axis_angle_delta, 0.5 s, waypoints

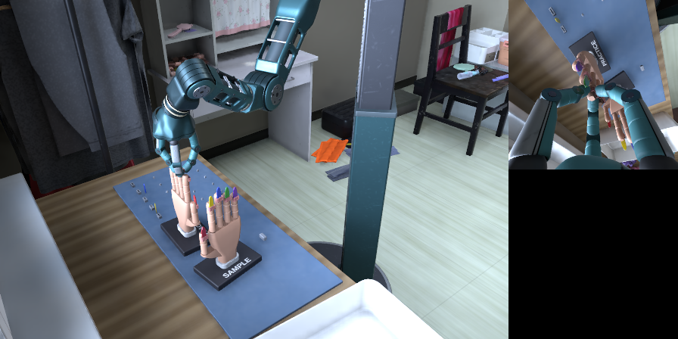R 334 419 221, -1 2 -100, -97 24 1, 9, tips 0 -14 151, 11 6 151, -10 6 151. Base. Camera -42 1267 783, 19 -82 -53, -98 -20 -4

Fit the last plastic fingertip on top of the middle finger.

position: -0.1 0.0 0.2; rotation: -0.84 0.54 0.11 0.9; gripper: 1.0; thumb: 0.0 -0.1 0.0; index: 0.1 0.0 0.0; middle: -0.1 0.0 0.0
base: 0.0 0.0 0.0
